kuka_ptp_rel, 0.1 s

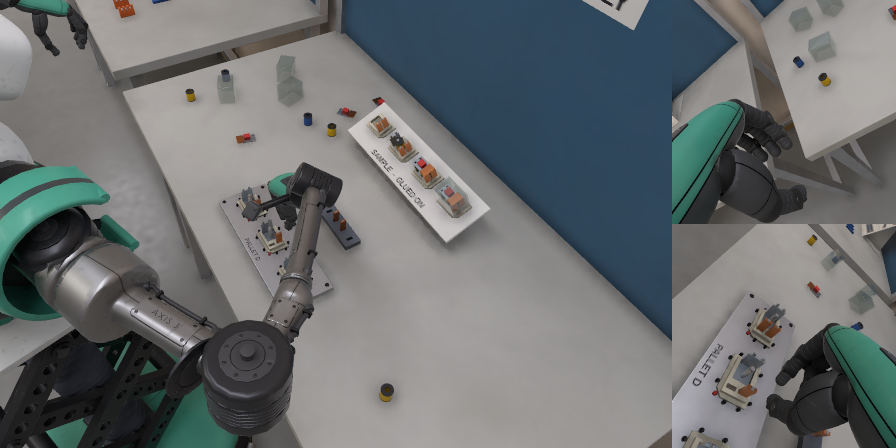R joints 101 88 -102 122 111 -53 -44, 396 -245 82, 3 2 -100, 36 93 3, 3, tips 16 35 124, 16 61 125, 7 45 66, -10 41 59, -22 40 53. L joints 73 116 -60 126 105 -53 -4, 376 412 186, 1 0 -100, -97 26 -1, 39, tips 15 -20 124, 21 -74 125, 4 -74 125, -12 -75 122, -28 -77 109. Torso joints 256. Base. Camera -35 -720 846, 49 40 -77, 65 -76 2

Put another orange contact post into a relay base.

R: PTP_REL {A1 2.63, A2 -3.74, A3 -2.97, A4 -5.32, A5 2.53, A6 -0.77, A7 -2.91}
R: GRIP(0.4)
L: PTP_REL {A1 -0.05, A2 0.11, A3 -0.27, A4 0.08, A5 -0.04, A6 0.25, A7 -0.10}
L: GRIP(39.7)
SET_torso({t1 1.2})
